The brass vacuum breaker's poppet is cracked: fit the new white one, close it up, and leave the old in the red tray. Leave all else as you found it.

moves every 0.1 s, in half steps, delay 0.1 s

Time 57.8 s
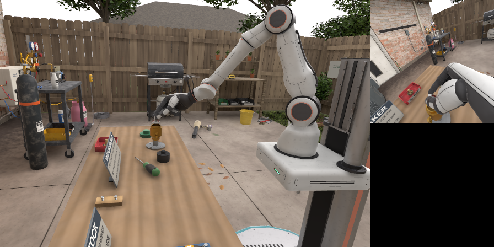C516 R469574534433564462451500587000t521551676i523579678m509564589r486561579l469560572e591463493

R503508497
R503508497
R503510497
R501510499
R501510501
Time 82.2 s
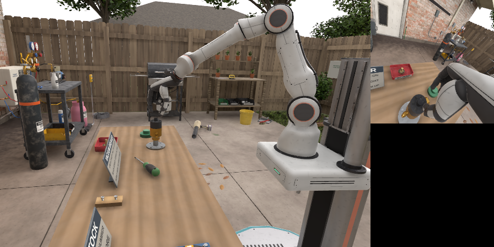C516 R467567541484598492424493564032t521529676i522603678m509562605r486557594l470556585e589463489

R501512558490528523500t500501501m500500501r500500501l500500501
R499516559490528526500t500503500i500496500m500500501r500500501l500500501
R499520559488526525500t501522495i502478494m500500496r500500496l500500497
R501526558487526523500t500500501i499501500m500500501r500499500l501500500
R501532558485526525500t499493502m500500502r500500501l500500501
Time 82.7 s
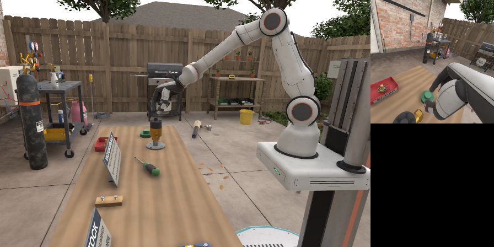C516 R464572558458590487447487584006t522546674i523585675m509562603r486557592l470556583e586466496

R502538557484524526500i498514503
R504542555483522525500
R505552548480520525500
R503558541480520525500
R504564531481522523500
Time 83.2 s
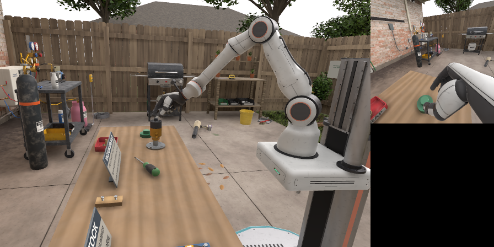C516 R463585571436575483468494594025t521534677i521599678m509562606r486557594l469556585e578473506

R504564520485522522500
R505554510489518517500
R504538504493512510500
R503518500499508504500
R501506499
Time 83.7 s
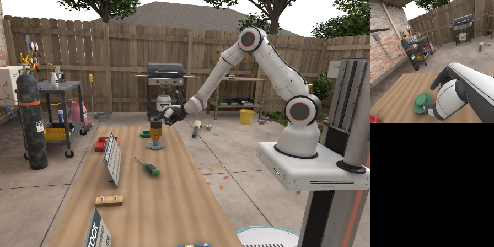C516 R462597574425564486481500598025t521534677i521599678m509562606r486557594l469556585e572480512

hold
hold
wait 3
R501496496
hold
hold
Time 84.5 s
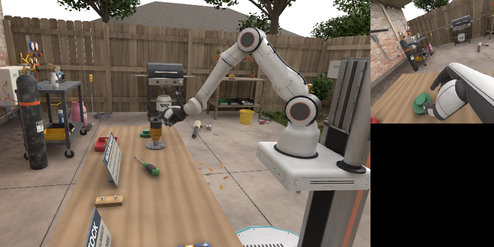C516 R462597574425564486482500598025t521534677i521599678m509562606r486557594l469556585e572480511

hold
R493502499
R481506496
R467514491
R456520489
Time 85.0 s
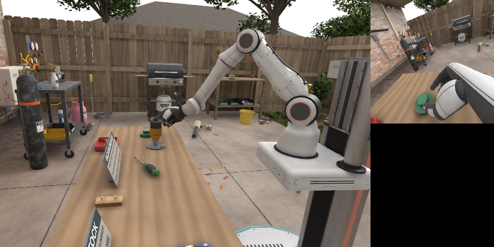C516 R459598574425564486482500598025t521534677i521599678m509562606r486557594l469556585e570481512

R460524490
R469524493
R483518495
R494510497
R501502499
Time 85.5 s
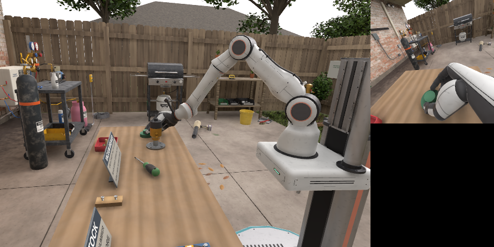C516 R450604572425564486482500598025t521534677i521599678m509562606r486557594l469556585e563489512

R501500499
hold
Rt500505500i500498500
Rt500507500i500492500
Ri500491500
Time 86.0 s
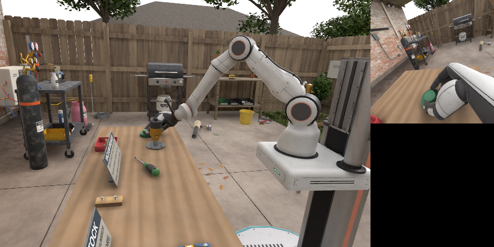C516 R450605572425564486482500598021t522537677i522597678m509562606r486557594l469556585e563489512

Rt499502500i499500500
Rt500517495i502487496m500500498r500500498l501500498
Rt502534489i504471490m500499495r500500496l501501496
Rt502536488i505467488r500500496
Rt502526492i504474492m500500495r500500496l501501496
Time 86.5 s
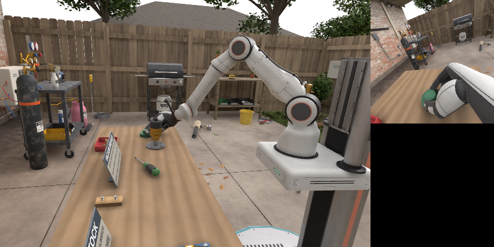C516 R450605572425564486482500598016t522540676i521595678m509561601r486557590l470557581e563489512

Rt502523493i504477493m500500495r500500496l501501497
Rt501519495i503481495r500500496l501501497
Rm500500496r500501496l500501497
R501496499m500500496r500501496l500501497
R501488499m500500496r500501496l500501497
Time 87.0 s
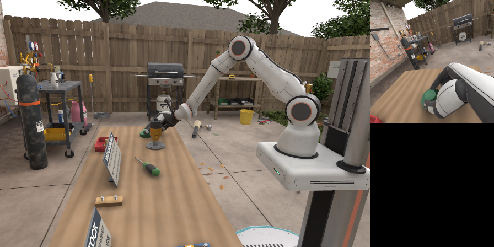C516 R450605572425564486482500598017t522540676i521595678m509562595r486558585l470558577e563489512

R503474497m500500496r499501496l500501497
R505448491501498501500
R509426481m500501497r499502498l500501498
R516410468500496503500t502521494i504479494m500502498
R521408457500494503500r500502499
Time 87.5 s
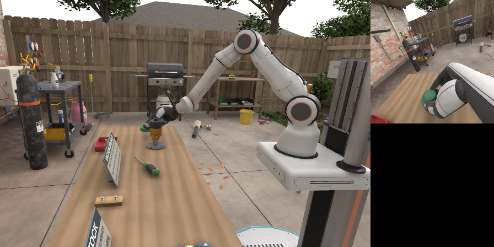C516 R452590568424563486481499598017t522540676i522595678m509563590r485560580l469560573e570479507

R526410445502494504500t502526492i504474492r500502499
R529414439503494503500t503530490i504470490m500501500
R533420435501492501500t503534488i504466488
R533422429500490503500t504538486i506462486
R535430424500490503500t504542484i507459483
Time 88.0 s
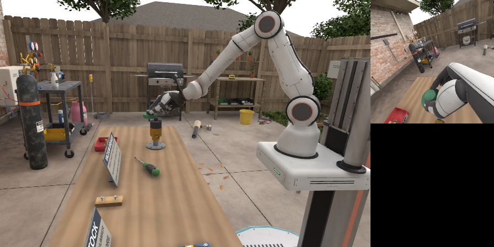C516 R460568552423562483475497597017t522541676i522595678m509564589r486561579l469560572e587465494

R537444422500488500500
R535470424497488497500t505541484
R530498432496490496500
R521526451497492494500
R510542474497494494500
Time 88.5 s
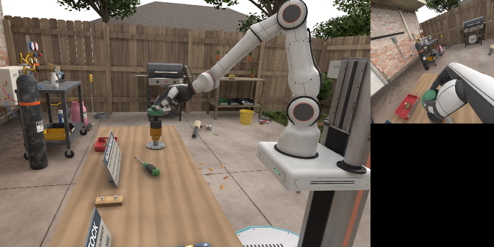C516 R469562535426563477469498595017t522541676i521594678m509564589r486561579l469560572e599459485

R502536489t504539485i507462485
R501522496t504532489i506468489m500500498r500501498l500500499
R503506497t502525492i504475492m500501497r500501497l500501498
Rt502518495i502481495
Rm499500500r499500500l501500500
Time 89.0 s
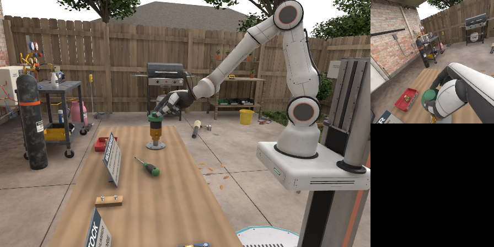C516 R469568532428564475467500594018t522540676i522595678m509565586r486562577l468561571e596460486

Rm500499502l501499501
hold
hold
R501500501
hold
hold
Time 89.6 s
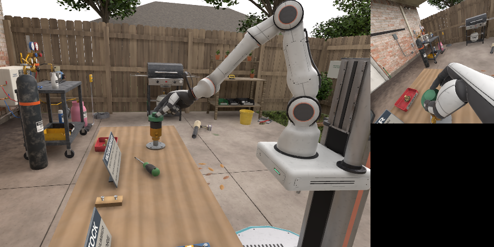C516 R469569532428564474467500594018t522540676i522595678m509564588r485561578l468560571e596460486

hold
R503504500
R503510500
R503516500
R503522500
R503528500
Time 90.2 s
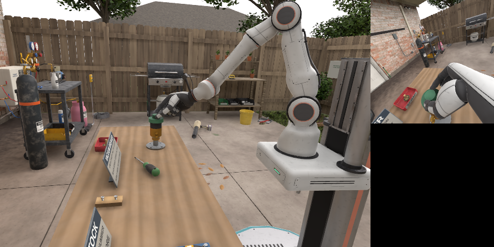C516 R470572532428564474466500594018t523540676i522595678m509564588r485561578l468560571e594461487

R503534500
R503540500t501522494i502479494r500500501l501499501
R501550499t499527492i502476492
R500552497t499532490i503472491
R501550496497502492500t498537488i503469489
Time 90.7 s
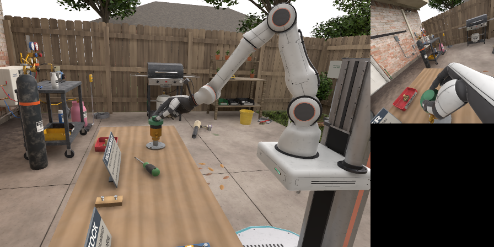C516 R470574533426562475466497594019t527538677i524592677m509564588r485561579l469559572e591462489

R500534494t498541485i504465486
R500518494t498545483i504462484
R501508496
R500496497
Ri502461484
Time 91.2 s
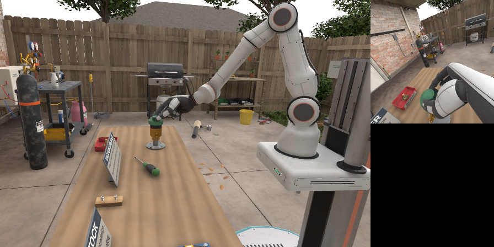C516 R470574533427564475467500594018t527539677i526593677m509564588r485561579l469559572e593462488

R499496499
hold
hold
R501496499t503543483
R501494499
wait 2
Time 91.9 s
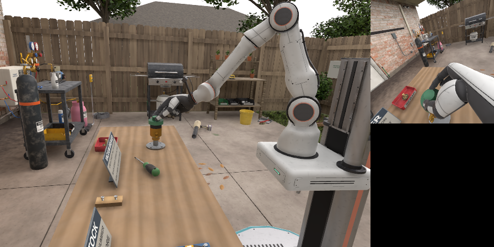C516 R470574532428565475467500594018t525540676i524593678m509564588r485561579l469559572e593461488

Rt501523494i501479494
R501494499t501500500i500499500l500500501
Rt500499500i500501500l500500501
Rt501499500i501501500l501500500
Rt501499500i501501500l500500499
Rt501498500i501502500
Rt499491500i499507500m500498506r500497504l501498503
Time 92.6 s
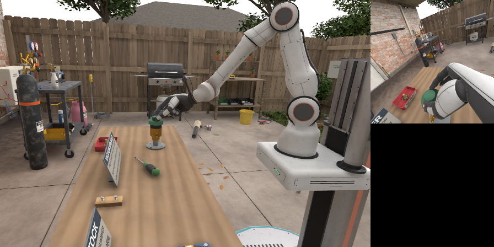C516 R470573532428564475467500594023t525537677i525597678m509564588r485561579l468559572e593461488

Rt498493500i498508500m500497510r501496505l501499504
Rt497496500i497505500m499498512r500497510l502498508
Ri498500500m499500509l501499504
R503496500t498496500i499503500m500501506r500499505l502497505
R503488500r500500503l501498504
